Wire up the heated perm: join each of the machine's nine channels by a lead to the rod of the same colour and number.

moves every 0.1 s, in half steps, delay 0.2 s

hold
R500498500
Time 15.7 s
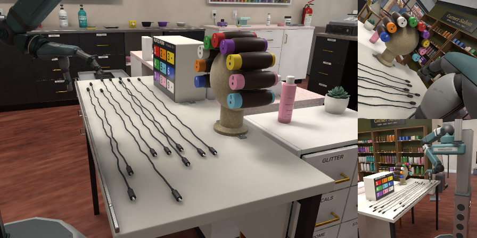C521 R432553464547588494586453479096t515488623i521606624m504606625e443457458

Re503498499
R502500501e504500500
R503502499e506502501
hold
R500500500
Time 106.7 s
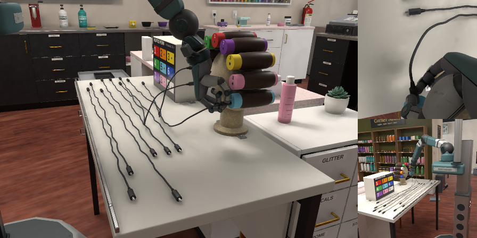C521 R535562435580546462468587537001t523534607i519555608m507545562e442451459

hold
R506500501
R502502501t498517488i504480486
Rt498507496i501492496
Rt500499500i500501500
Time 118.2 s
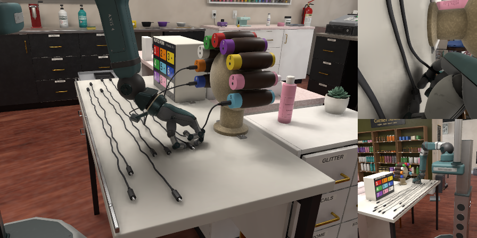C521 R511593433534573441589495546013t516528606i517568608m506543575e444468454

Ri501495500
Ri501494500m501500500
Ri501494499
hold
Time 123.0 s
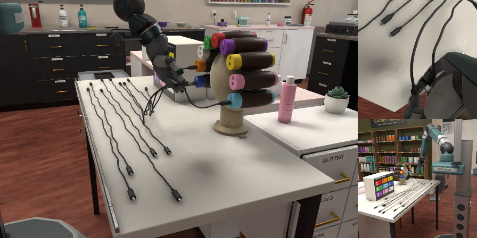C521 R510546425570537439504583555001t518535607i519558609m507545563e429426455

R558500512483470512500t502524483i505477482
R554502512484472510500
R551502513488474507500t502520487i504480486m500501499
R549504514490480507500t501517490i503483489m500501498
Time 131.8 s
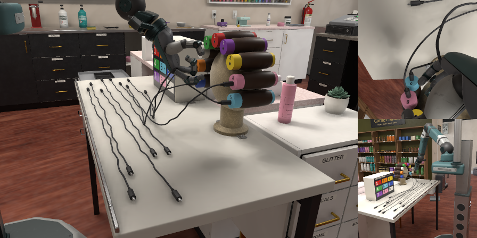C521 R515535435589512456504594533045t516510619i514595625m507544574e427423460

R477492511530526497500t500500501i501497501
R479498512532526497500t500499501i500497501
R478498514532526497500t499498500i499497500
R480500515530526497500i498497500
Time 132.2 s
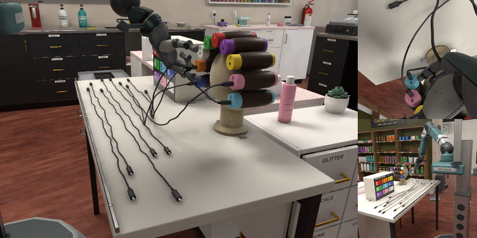C521 R510535434579519442518584552050t516504624i517594627m506544574e425420461

R482504516530526497500t499500500m500499500
R482506514532526497500i497499499
R484504515531526495500
R483502517531526495500
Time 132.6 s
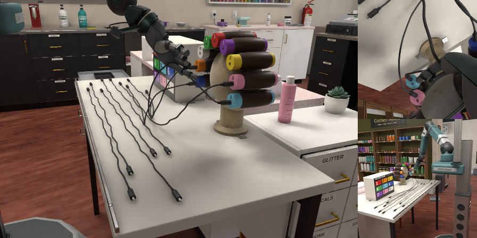C521 R507536433570527434531572562049t515503624i516591627m506543574e424419460

R483504517531526495500i498501499m500500501
R484504515531526495500i498501499
R484502515531524495500
R487502514531524495500i499502499
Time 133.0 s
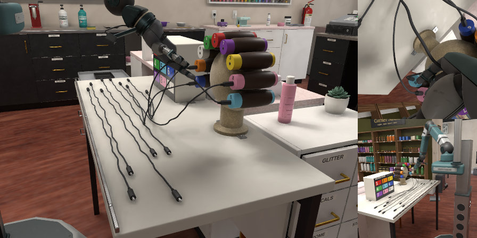C521 R504538432558538428547557568048t515503624i515590626m506543575e424419460

R487502514531526495500i499502499
R488500512529526494500
R487500509529526494500m500501499
R488500507528526491500
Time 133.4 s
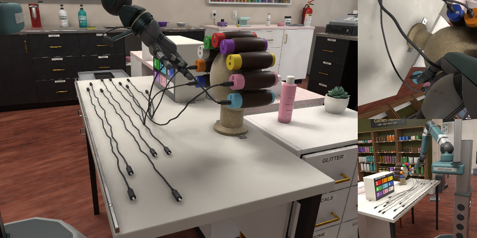C521 R500539431544552427564539567049t515503625i515591625m506543575e423419459

R489500506528526491500i499501500
R489500504528526491500
R488502501528526491500
R487502500528526491500
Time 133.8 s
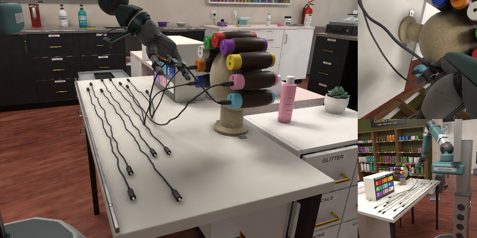C521 R498541429535562430576525560050t515503625i515592625m506544574e423418457

R487502499528528491500i499499501m501499500
R486500496527528490500
R487500494527528489500i499498501
R486502493527528489500i499497500
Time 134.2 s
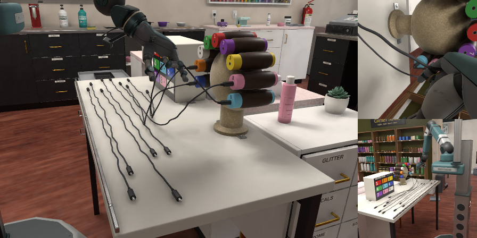C521 R494542427525573437588510546050t515503625i515593625m507544574e422418455

R486504491527528489500m499500500
R485504489526528488500
R484504488526528488500
R483510485526528488500i499499500
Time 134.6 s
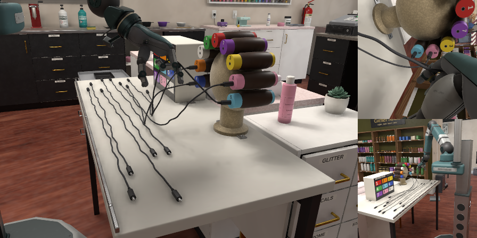C521 R491544424519583447596496528049t515503625i515591626m506543574e421418453

R486522487526528488500
R493552490523524489500
R502580496520520490500
R512600503512512493500
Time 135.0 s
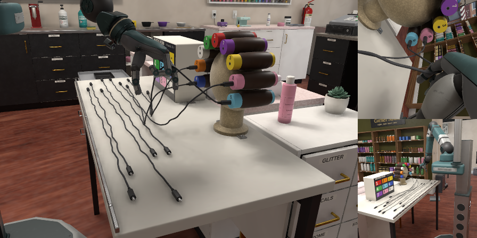C521 R488552421515590459599486506049t515503625i515590625m506543574e423422449

R520602509506502496500
R519590511
R515574509i500499500
R511556505m500500501
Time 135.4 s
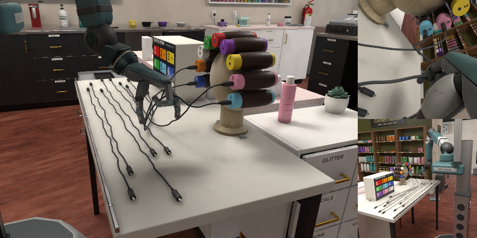C521 R491569422516591463599484502049t515503625i514590625m506543574e433439445

R509540504498498499500
R505520504
Ri501500500m500501500
hold
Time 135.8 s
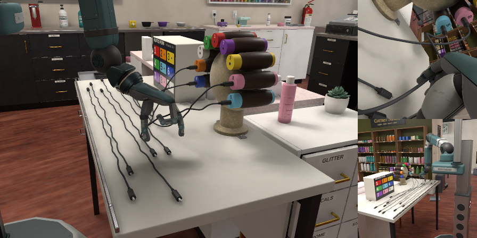C521 R493578423517591463599483503048t515503625i515590625m506543575e437448445

hold
R500500500
R502502501500500500500i499500500
R513508506500498500500
R528516511500496500500i499501500m499500500
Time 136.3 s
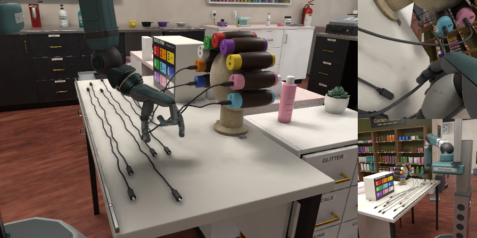C521 R493579423517591463598483504049t515503625i515590625m506544574e437448445

R535528514500496500500
R533534515500496500500
R520532509
R506526505
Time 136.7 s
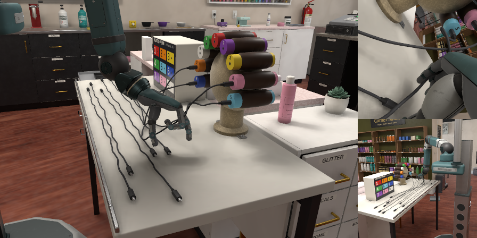C521 R500584426518591463598483507049t515503625i515591625m505544575e440454447

R497516501
R495504497i500500499m501500500
R489500495500502500500
R486500493m501499500
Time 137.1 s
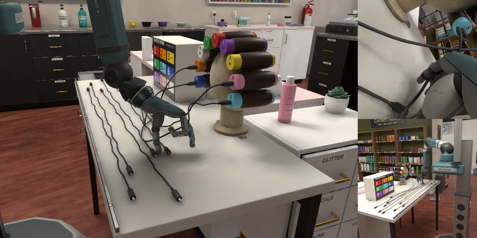C521 R500587426518591463598483507049t515503625i515591625m506544575e441457447

R480500491500504500500
R476500489
R475500488500504500500i500500501m500500499
R476498489500504500500
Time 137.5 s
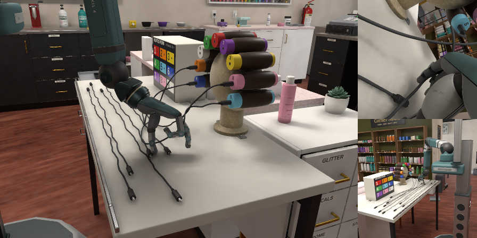C521 R496587424518591463598483505049t515503625i515591625m507543575e440457445

R484498492
R495494496m499500500
R503486499
R505474503
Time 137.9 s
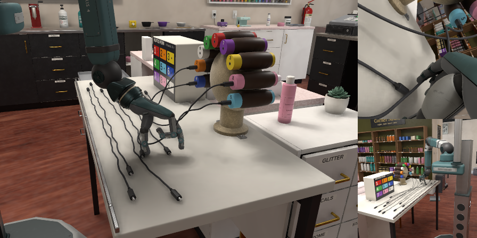C521 R493587423517591463598483503049t515503625i515591625m506543574e439456444

R507464503
R505458503
R504470502m500500501
R502486501500500500500
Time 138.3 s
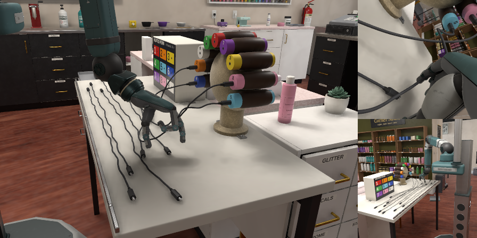C521 R494580423517591463598483503049t515503625i515591626m506543574e438450445

R500498500
Ri500499500m500501500
hold
R500498500t500497500i500502500
R500492500505502504500
